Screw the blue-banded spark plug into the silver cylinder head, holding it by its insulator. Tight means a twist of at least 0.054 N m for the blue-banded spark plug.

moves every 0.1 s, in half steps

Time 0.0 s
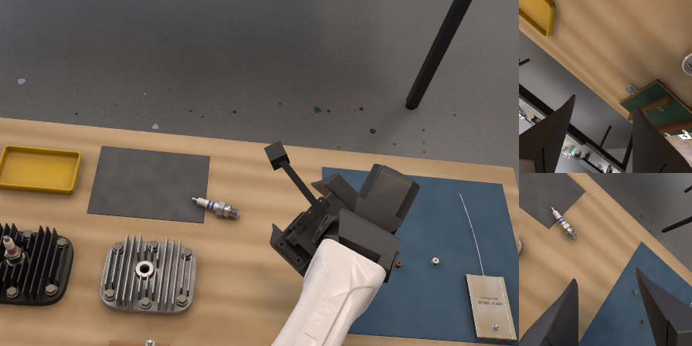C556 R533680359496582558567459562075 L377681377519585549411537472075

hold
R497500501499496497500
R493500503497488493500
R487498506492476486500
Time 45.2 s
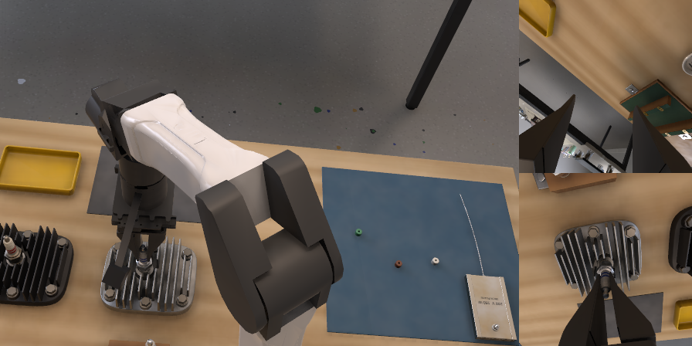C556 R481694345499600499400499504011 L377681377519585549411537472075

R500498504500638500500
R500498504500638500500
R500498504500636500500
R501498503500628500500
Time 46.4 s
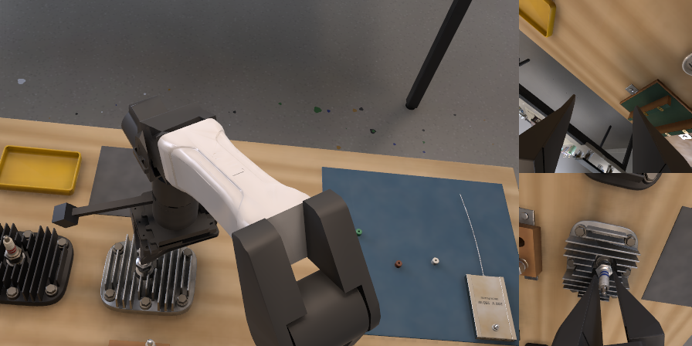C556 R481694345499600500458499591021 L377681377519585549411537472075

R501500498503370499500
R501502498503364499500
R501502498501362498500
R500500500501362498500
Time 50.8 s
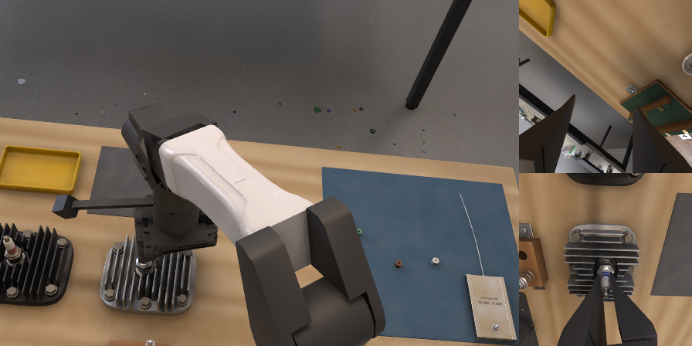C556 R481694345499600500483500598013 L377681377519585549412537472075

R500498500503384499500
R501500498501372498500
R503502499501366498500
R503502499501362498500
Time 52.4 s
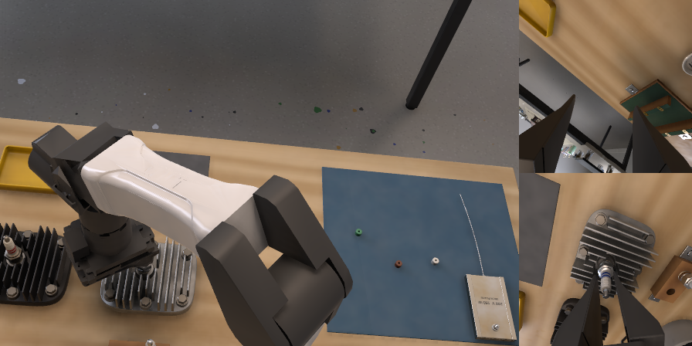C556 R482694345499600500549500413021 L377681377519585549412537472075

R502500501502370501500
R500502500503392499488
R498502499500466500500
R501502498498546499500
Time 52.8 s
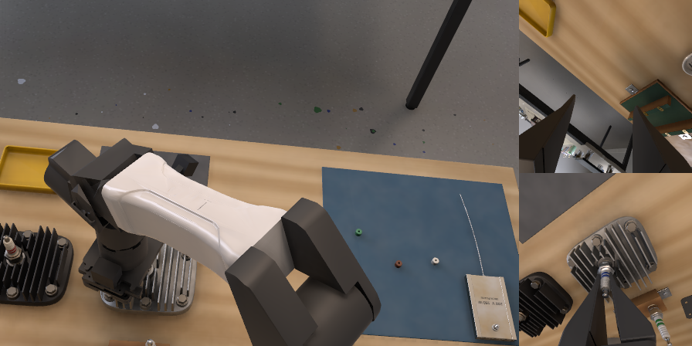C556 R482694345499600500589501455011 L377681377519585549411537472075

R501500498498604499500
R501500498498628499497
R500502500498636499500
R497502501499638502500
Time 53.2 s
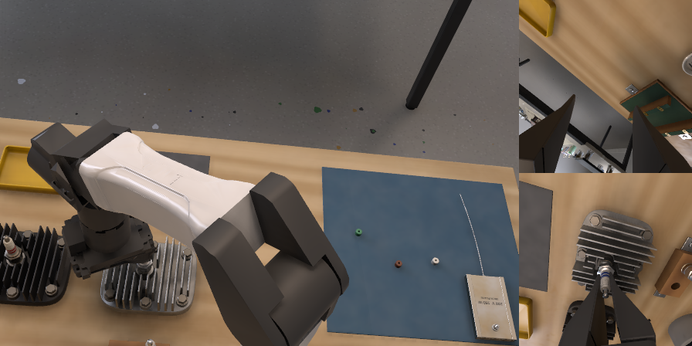C556 R482694345499600500528500404011 L377681377519585549412537472075

R497500501499636502500
R497500501500636500500
R496500502498638499500
R496500502500640500500
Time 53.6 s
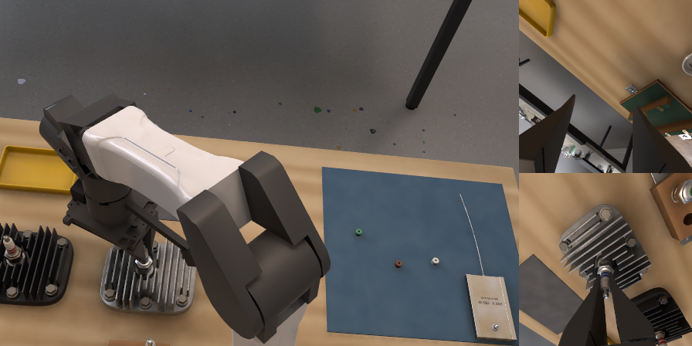C556 R482694345499600500453500412011 L377681377519585549411537472075

R498500503500638500500
R498498503500638500500
R497498505499638502500
R499498506500638500500
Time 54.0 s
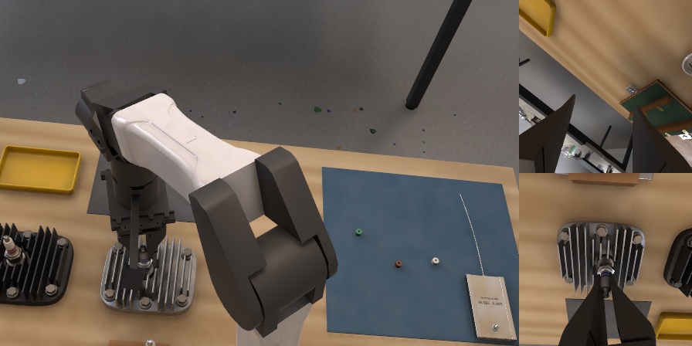C556 R481694344499600499402499481011 L377681377519585549411537472075

R500498504500638500500
R500498504502636501500
R500498504502638501500
R500498504500636500500
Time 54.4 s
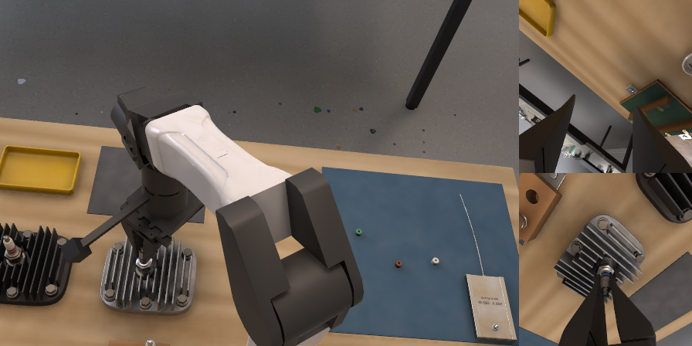C556 R481695345499600500432499573011 L377681377519585549411537472075

R502498504500630500500
R502496504500614500500
R502496504500576500500
hold
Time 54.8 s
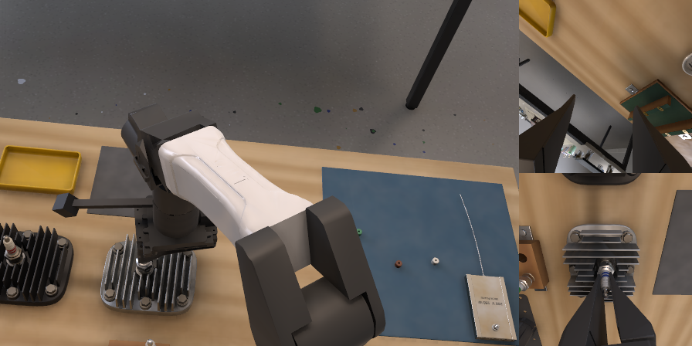C556 R481695345499600500488500599011 L377681377519585549411537472075

R502496501
hold
R502496501502496501510
R502496501503462499500
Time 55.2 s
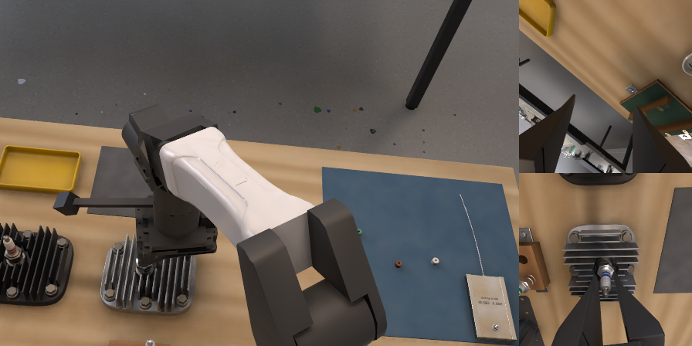C556 R481694345498600500486500599021 L377681377519585549412537472075

R501498503503420499500
R500500500501386498500
R500500500501370498500
R501500498501364498500
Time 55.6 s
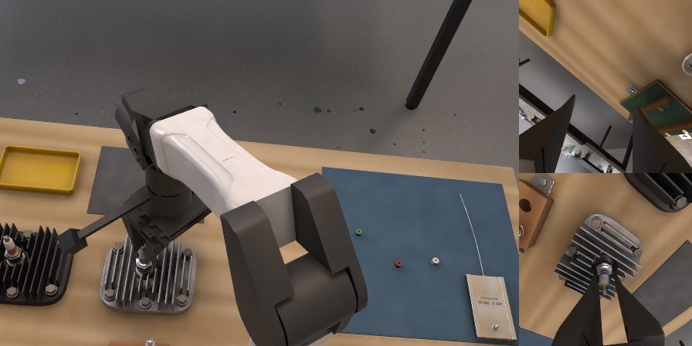C556 R481694345499600500424499565021 L377681377519585549411537472075

R501502498502362501500
R500502500500362500500
R500500500501364498500
R500500500503364499500
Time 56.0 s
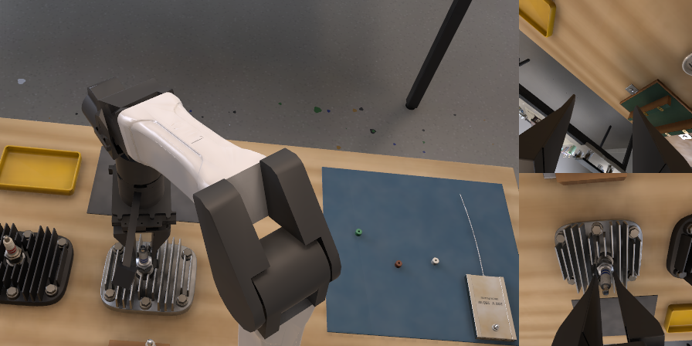C556 R481694345499600500402499481021 L377681377519585549411537472075

R503500499502362501500
R503500499502364501500
R502500501503362499500
R502500501503364499500
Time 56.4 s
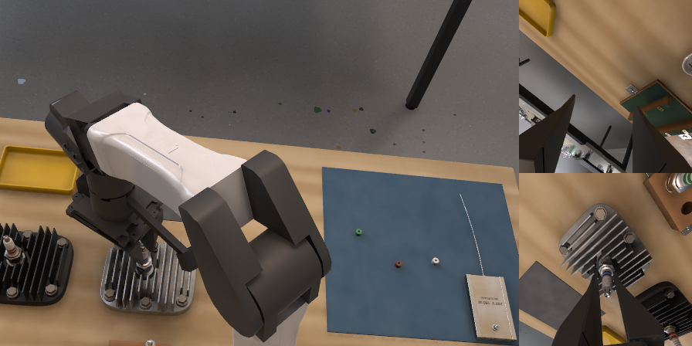C556 R482694345499600500453500412021 L377681377519585549411537472075

R500500500501364498500
R500500500501364498500
R500500500503362499500
R502500501502362501500
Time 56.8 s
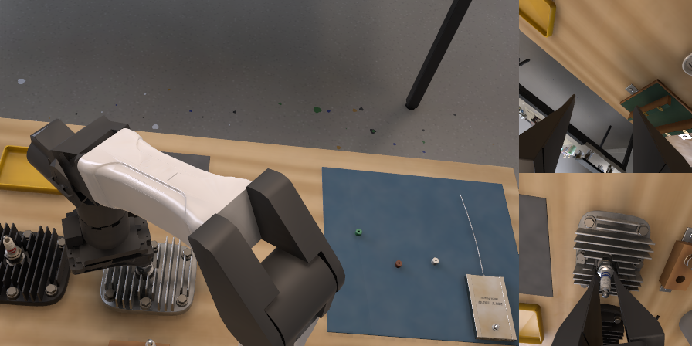C556 R482694345499600500539501408021 L377681377519585549411537472075

R501500503502362501500
R501500503502372501500
R499500502503394499488
R498502499500466500500
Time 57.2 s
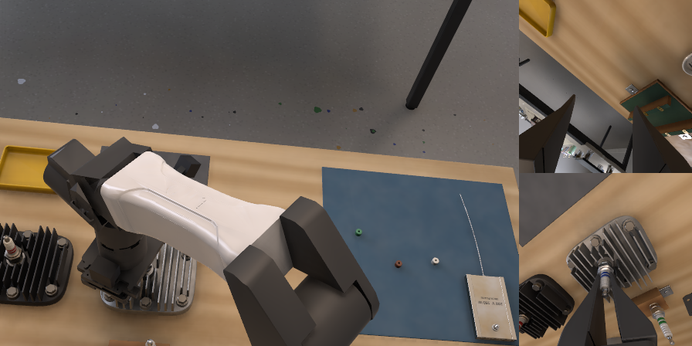C556 R482694345499600501592501460011 L377681377519585549411537472075

R500502500500546500500
R501502498497604501500
R500500500498626499500
R500500500498636499497
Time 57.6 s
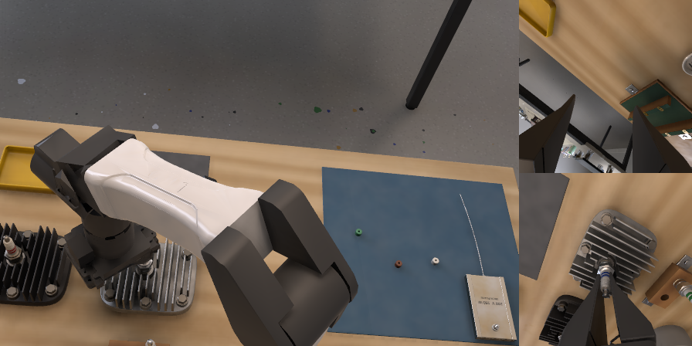C556 R482694345499600500558501419011 L377681377519585549412537472075

R500500500500638500500
R498502499500638500500
R497500501499638502500
R497500501499638502500
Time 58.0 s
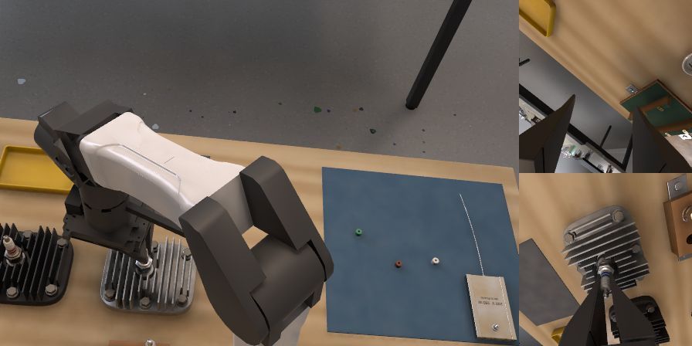C556 R482694344499600500463499407011 L377681377519585549411537472075

R498500503500638500500
R498500503498638499500
R498500503500636500500
R498500503500636500500
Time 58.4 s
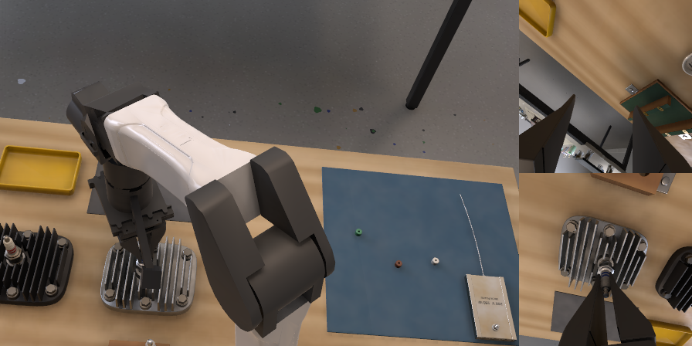C556 R482694344499600500408499461011 L377681377519585549411537472075

R498498503500636500500
R500498504500636500500
R500500504500638500500
R500500504500636500500
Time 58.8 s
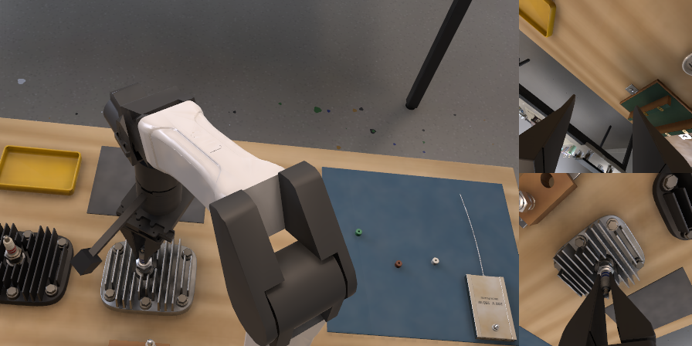C556 R481695345499600500412499547011 L377681377519585549411537472075

R501500503500634500500
R501498503500628500500
R501498503499614502500
R501498503499574502500
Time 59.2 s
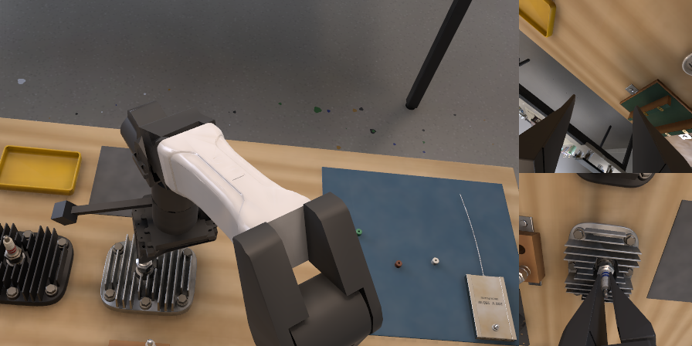C556 R481695345499600500474500597011 L377681377519585549412537472075

hold
hold
hold
R500498500503462499510
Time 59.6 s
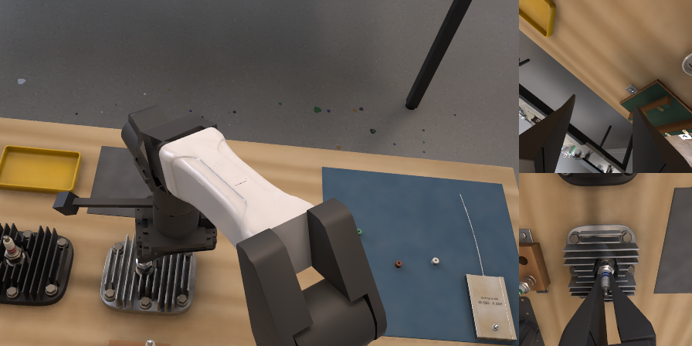C556 R481695345499600500489500599011 L377681377520585549411537472075

R502498501503418499500
R500498500503384499500
R502500501501370498500
R502500501501364498500
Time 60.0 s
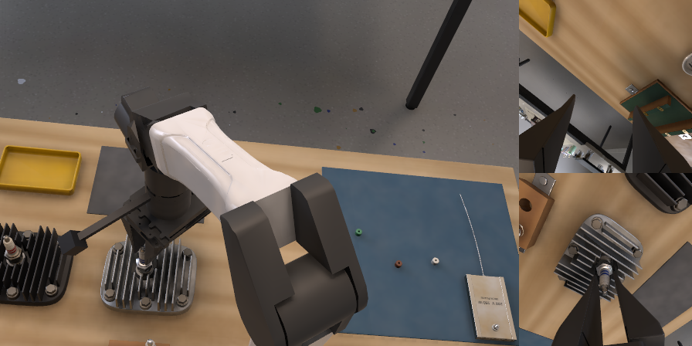C556 R481694345499600500424499565021 L377681377519585549411537472075

R502500501500364500500
R501500498500364500500
R503502499503362499500
R503502499503362499500
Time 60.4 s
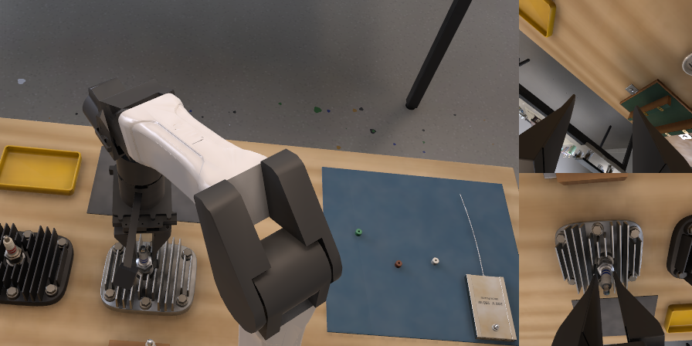C556 R481694345499600500402499481021 L377681377519585549411537472075

R502500501503362499500
R502500501501362498500
R502500501501362498500
R500500500500364500500
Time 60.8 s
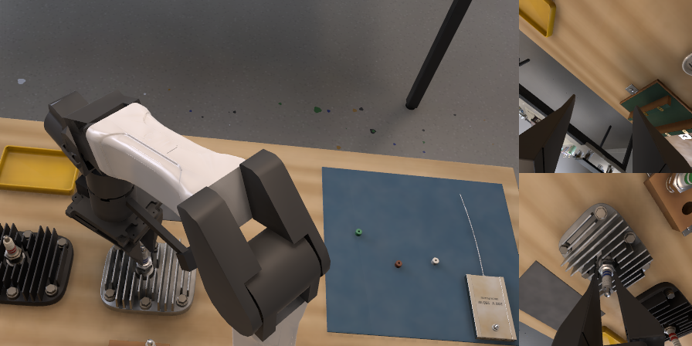C556 R482694345499600500453500412021 L377681377519585549411537472075

R500500500502364501500
R502500501502362501500
R502500501503364499500
R500500500503362499500
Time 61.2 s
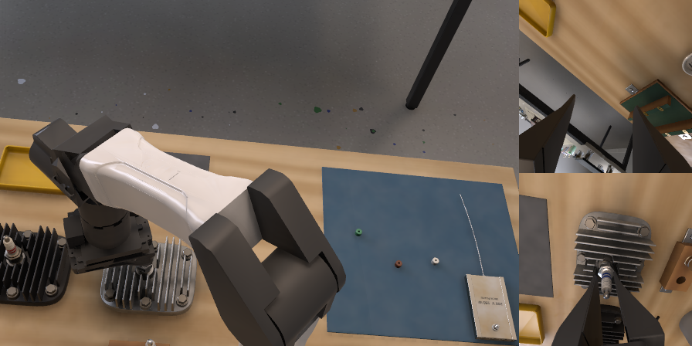C556 R482694345499600500539501408021 L377681377519585549411537472075

R500500500503364499500
R500500500502372501500
R500500500500394500488
R498502499500466500500
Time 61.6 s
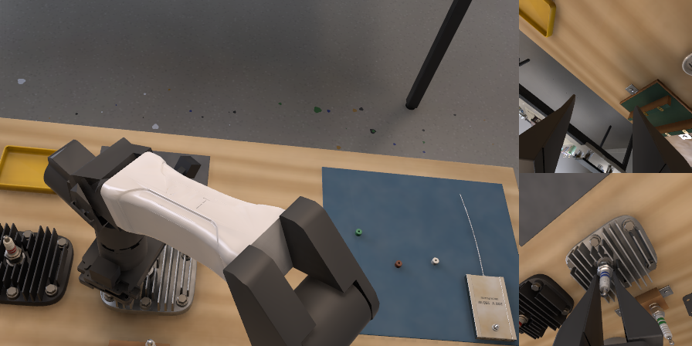C556 R482694345499600500592501460011 L377681377519585549411537472075

R498502499500546500500
R501502498498604499500
R503502499498628499500
R500502500498636499497
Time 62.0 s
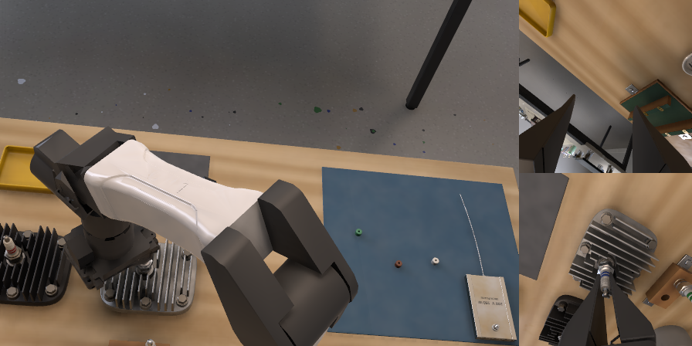C556 R482695345499600500549501413011 L377681377519585549412537472075

R498502499497636501500
R497502501497636501500
R497502501500638500500
R499502502500638500500
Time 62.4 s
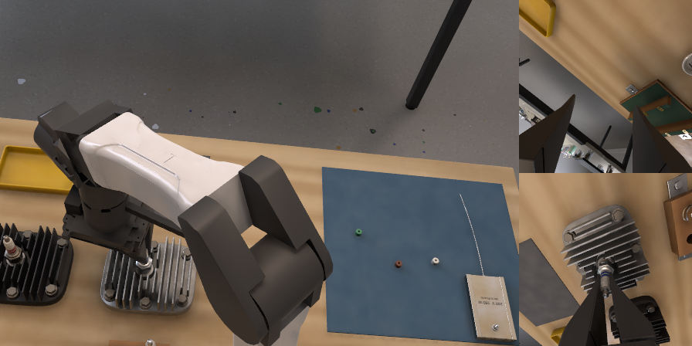C556 R482695345499600500474500403011 L377681377519585549412537472075

R497500501500638500500
R498500503498636499500
R498500503497638501500
R498500503499638502500
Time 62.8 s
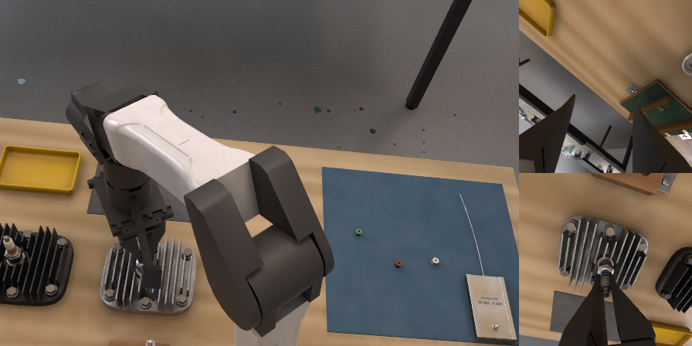C556 R481695345499600499404499471011 L377681377519585549411537472075

R500500504500638500500
R500500504500636500500
R500500504500636500500
R500500504500638500500
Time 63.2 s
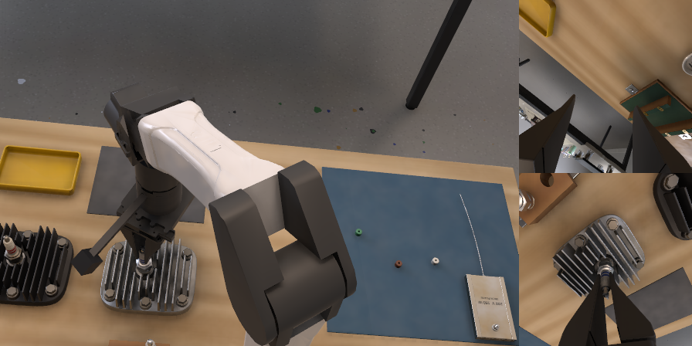C556 R481695345499600500417499556011 L377681377519585549411537472075

R500500504500636500500
R500500504499628502500
R501500503499614502500
R501500503500574500500
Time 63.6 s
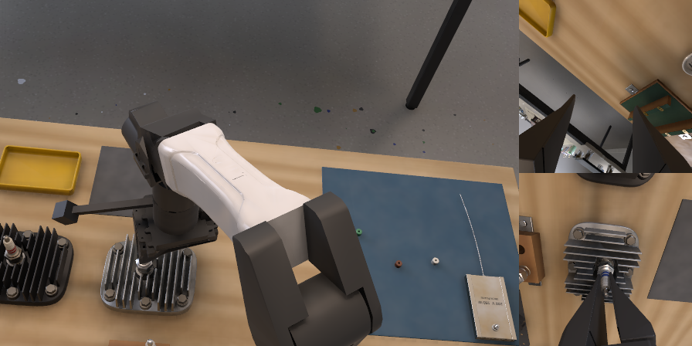C556 R481695345499600500475500597011 L377681377519585549411537472075

hold
hold
R501498503502504501500
hold
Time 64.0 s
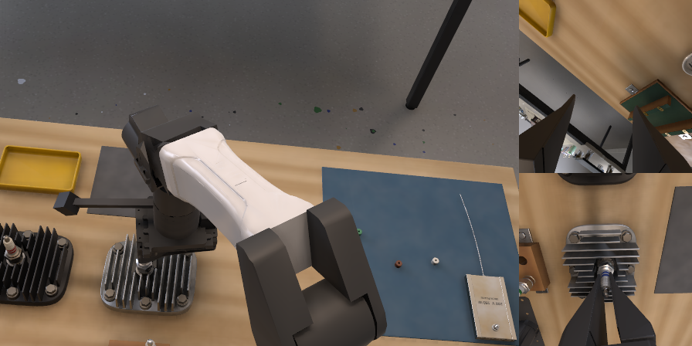C556 R481695345499600500489500599011 L377681377519585549412537472075

hold
R499498502501460498510
R500498500503418499500
R500500500502384501500
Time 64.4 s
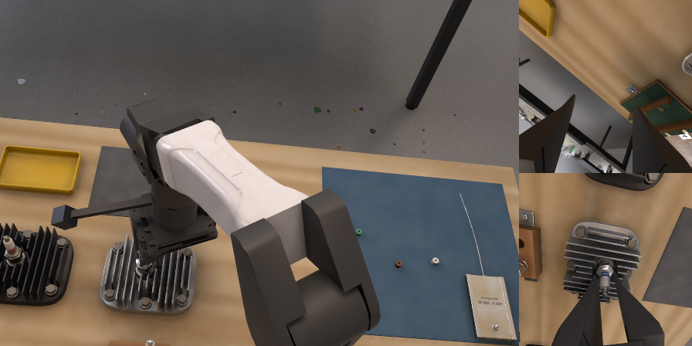C556 R481695345499600500458499591021 L377681377520585549411537472075

R501502498503370499500
R500502500503364499500
R502500501501364498500
R500500500501362498500
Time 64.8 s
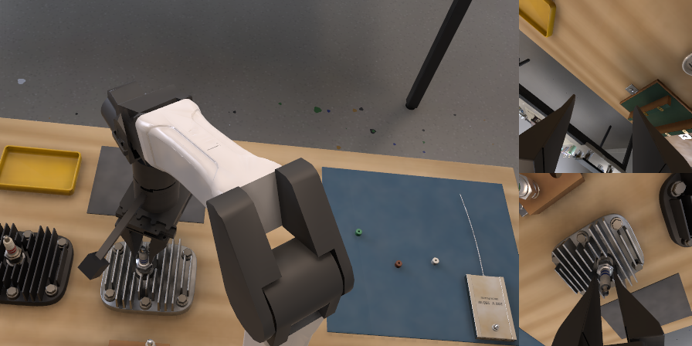C556 R481695345499600500403499526021 L377681377519585549412537472075

R501500498501362498500
R503498499502364501500
R503498499502362501500
R502500501503362499500
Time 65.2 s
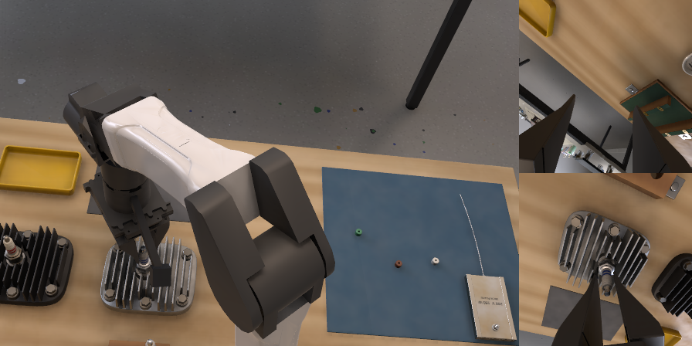C556 R481695345498600500413499451021 L377681377519585549412537472075

R502502501501362498500
R502502501501362498500
R502500501501362498500
R500498500502362501500
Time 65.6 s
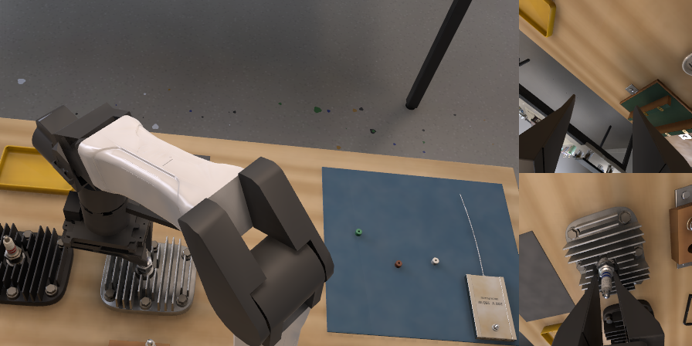C556 R482695345499600500496500400021 L377681377519585549412537472075

R499500502502364501500
R499500502502362501500
R500502500503364499500
R500502500503372499500
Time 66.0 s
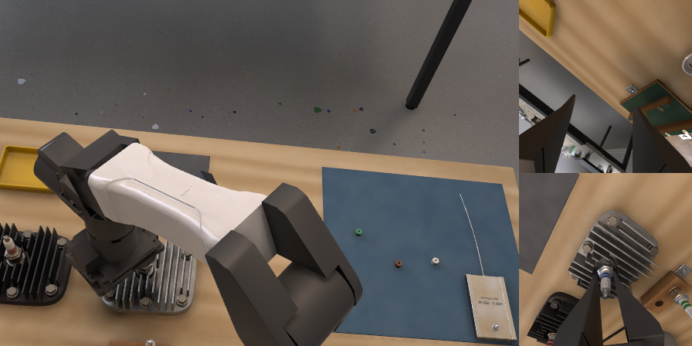C556 R482695345499600500575501434021 L377681377519585549411537472075

R498500499503396499488
R497500501500466500500
R500498500500546500500
R500498500499602502500
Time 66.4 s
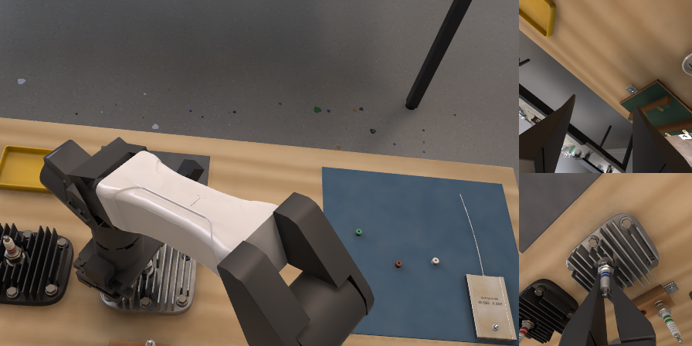C556 R482695345499600500581501441011 L377681377520585549411537472075

R500498500499628502497
R500498500498636499500
R498498499498638499500
R497498501500636500500
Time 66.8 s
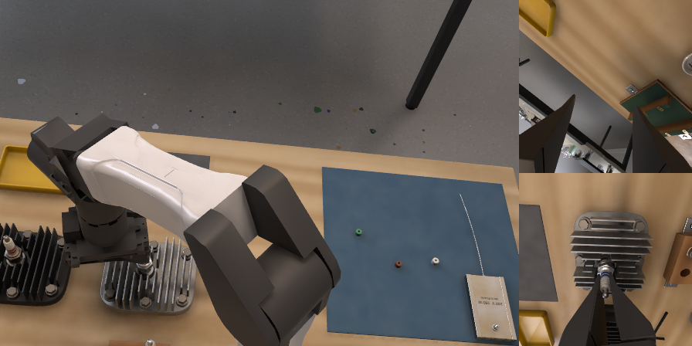C556 R482695345499600500517500402011 L377681377519585549412537472075

R497498501500636500500
R499498502499636502500
R499498502499638502500
R499498502500638500500
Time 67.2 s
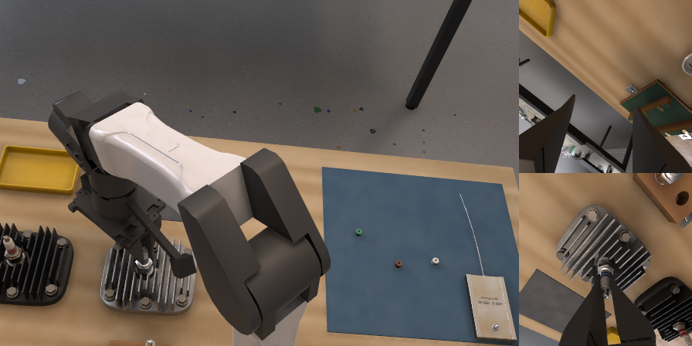C556 R481695345499600500426499432011 L377681377519585549412537472075

R499498502498638499500
R500498504498636499500
R500498504500638500500
R500498504500638500500
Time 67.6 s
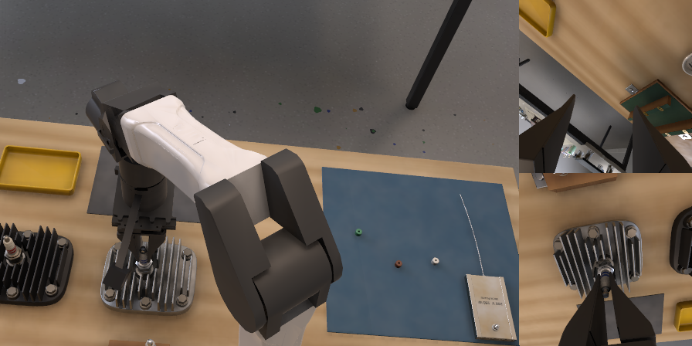C556 R481695345499600500401499515011 L377681377519585549411537472075

R501498503500638500500
R501498503500638500500
R501498503500636500500
R501498503499628502500
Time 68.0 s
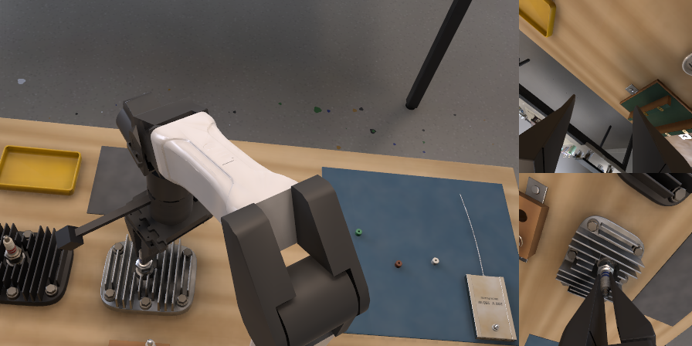C556 R481695345499600500449500586011 L377681377519585549411537472075

R501496503499614502500
R501496503500574500500
R501496503500534500500
R501496503502510501500
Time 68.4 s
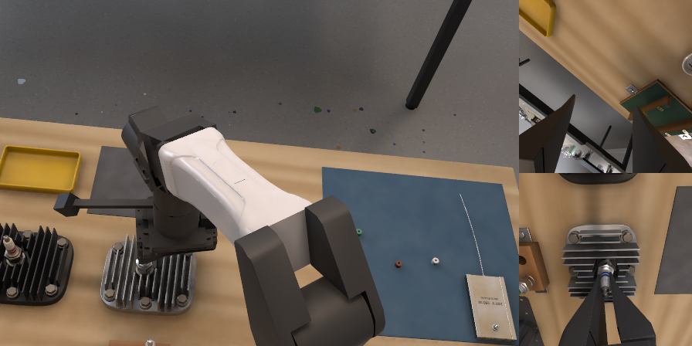C556 R481695345499600499489501599011 L377681377520585549411537472075

hold
hold
R501496503502460501510
R499498502503418499500
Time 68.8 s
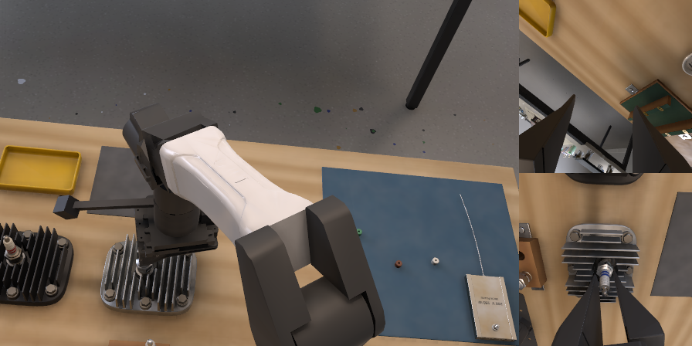C556 R481695346498600500475499597021 L377681377519585549412537472075

R500500500503384499500
R501500498501372498500
R501500498501364498500
R501500498501364498500
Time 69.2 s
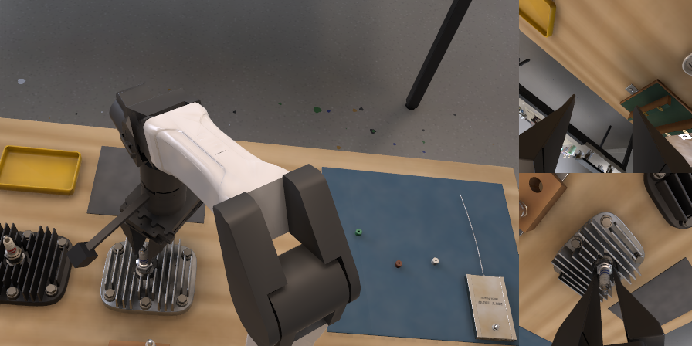C556 R481695345499600500412499547021 L377681377519585549411537472075

R501500498500362500500
R503500499502362501500
R502500501502362501500
R500500500503362499500
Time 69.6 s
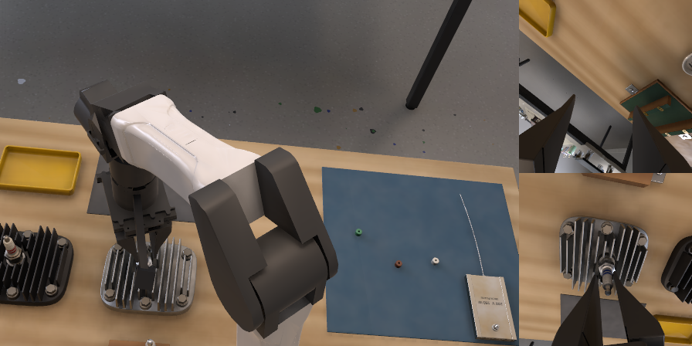C556 R482695345498600500405499470021 L377681377519585549412537472075

R500502500501364498500
R500502500501364498500
R501502503503364499500
R502500501502362501500
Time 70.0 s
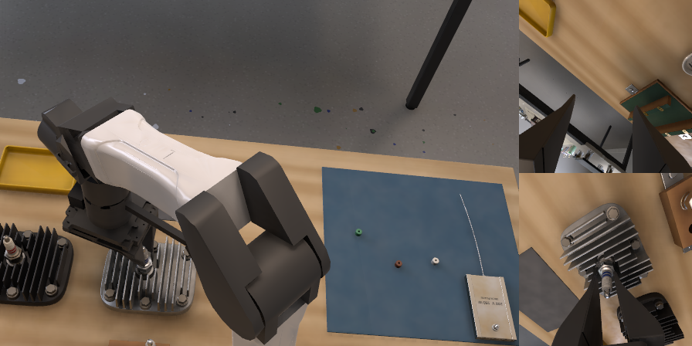C556 R482695345499600500463500407021 L377681377519585549412537472075

R502500501502362501500
R502500501503362499500
R502500501503364499500
R500498500503364499500
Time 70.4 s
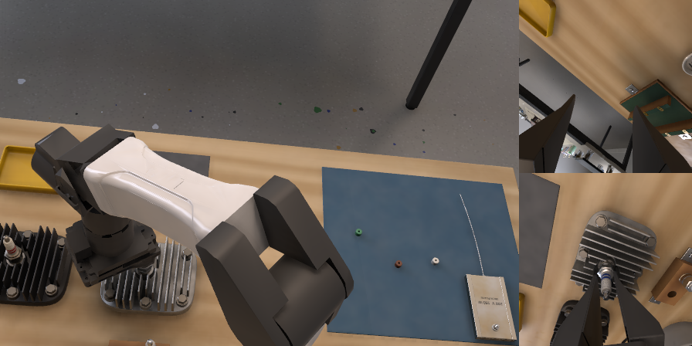C556 R482695345499600500558501419021 L377681377519585549411537472075

R500498500503370499500
R500500500500392500488
R498500499500466500500
R501500498498546499500
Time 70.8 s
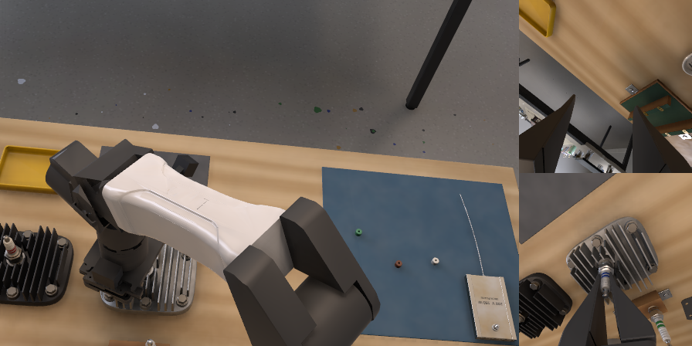C556 R482695345498600500589502455011 L377681377520585549411537472075

R501500498498604499500
R501500498498630499497
R501500498498636499500
R498500499499636502500
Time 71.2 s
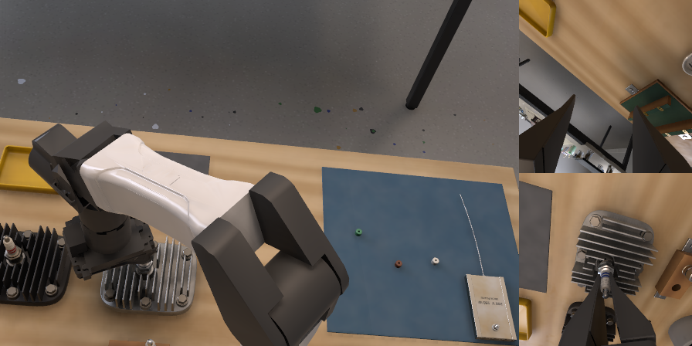C556 R482695345499600500528500404011 L377681377519585549412537472075

R497502498499638502500
R496502500500636500500
R496502502498636499500
R496500502497638501500
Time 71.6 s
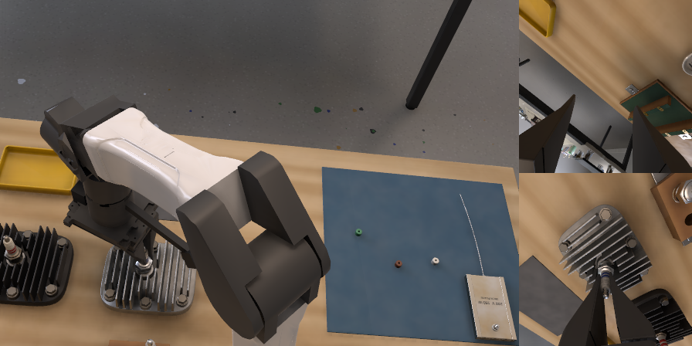C556 R482695344499600500443499418011 L377681377520585549411537472075

R495500504499638502500
R497500505500636500500
R497500505500636500500
R498500508502636501500
